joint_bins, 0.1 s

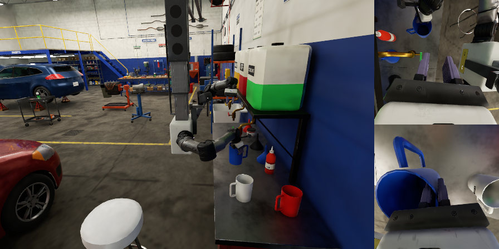R joints 122 62 -110 125 -87 69 40, 465 -252 251, 36 19 -91, 39 -92 -3, 10. L joints 148 12 -106 73 -16 83 -31, 394 -59 582, -11 -49 -87, -99 7 8, 32. Torso joints 311. Camera 224 -1542 931, -11 93 -34, 99 11 -4

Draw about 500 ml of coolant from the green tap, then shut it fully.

121 118 126 127 120 121 139 0 127 133 123 143 121 116 127 86 128
